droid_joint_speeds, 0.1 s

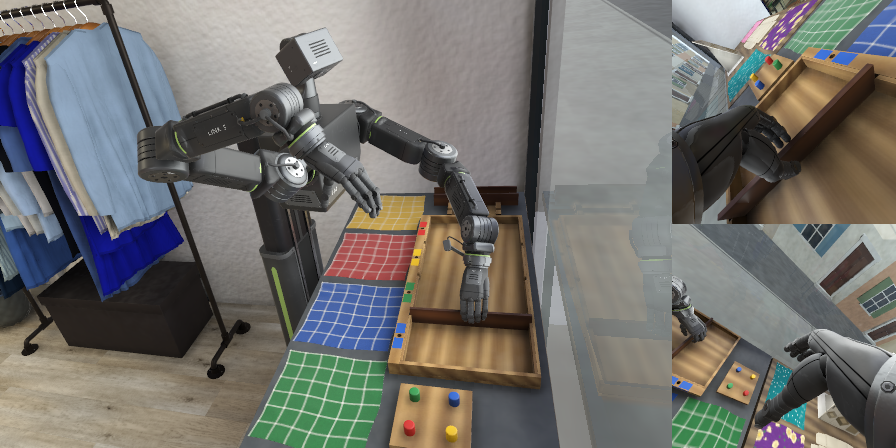R joints 37 128 -15 109 124 -67 7, 361 -440 473, 0 0 -100, 100 0 0, 81, tips 13 -10 103, 18 89 104, 3 90 105, -11 90 102, -24 88 86. L joints 70 -7 -93 53 94 -47 -35, 507 -187 50, 0 2 -100, -5 100 2, 28, tips 13 -19 105, 18 -59 105, 3 -60 105, -11 -60 102, -23 -62 92. Torso joints 740. Base. Camera 692 -1072 844, -43 75 -49, 90 42 -15

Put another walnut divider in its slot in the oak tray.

[0.00, 0.00, 0.00, 0.00, 0.00, 0.00, 0.00, 0.00, 0.000, 0.000, 0.000, 0.000, 0.000, 0.000, 0.000, 0.000, 0.000, 0.000, 0.000, 0.000, 0.000, 0.000, 0.000, 0.22, 0.07, -0.02, 0.18, 0.09, -0.08, 0.15, 0.66, 0.000, 0.000, 0.000, 0.000, 0.000, 0.000, 0.000, 0.000, 0.000, 0.000, 0.000, 0.000, 0.000, 0.000, 0.000, 0.000, 0.000, 0.000, 0.00]
